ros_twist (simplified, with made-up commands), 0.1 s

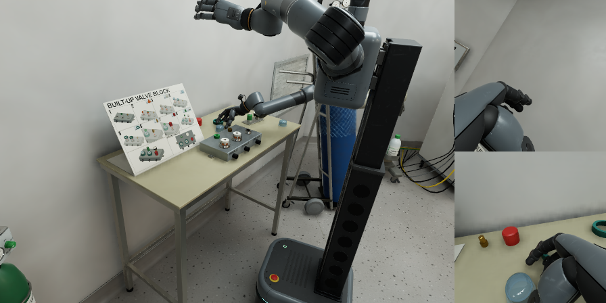R 594 -187 884, 33 57 -75, 79 -60 -11, 43, tips 17 6 124, 27 86 125, 6 44 75, -13 40 67. L 495 166 1439, 74 -64 -21, -67 -67 -32, 96, tips 17 13 122, 29 -106 123, 6 -107 125, -18 -107 121. Base. Camera 31 1163 1493, 32 -82 -47, -92 -39 5

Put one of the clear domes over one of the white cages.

right_twist: {linear: {x: 0.000, y: 0.000, z: 0.000}, angular: {x: 0.00, y: 0.00, z: 0.00}}
right_gripper: {position: 0.043}
right_thumb: {thumb_x: 0.000, thumb_y: 0.000, thumb_z: 0.000}
right_index: {index_x: 0.000, index_y: 0.000, index_z: 0.000}
right_middle: {middle_x: 0.000, middle_y: 0.000, middle_z: 0.000}
right_ring: {ring_x: 0.000, ring_y: 0.000, ring_z: 0.000}
left_twist: {linear: {x: 0.000, y: 0.000, z: 0.000}, angular: {x: 0.00, y: 0.00, z: 0.00}}
left_gripper: {position: 0.096}
left_thumb: {thumb_x: 0.000, thumb_y: 0.000, thumb_z: 0.000}
left_index: {index_x: 0.000, index_y: 0.000, index_z: 0.000}
left_middle: {middle_x: 0.000, middle_y: 0.000, middle_z: 0.000}
left_ring: {ring_x: 0.000, ring_y: 0.000, ring_z: 0.000}
cmd_vel: {linear: {x: 0.000, y: 0.000}, angular: {z: 0.00}}
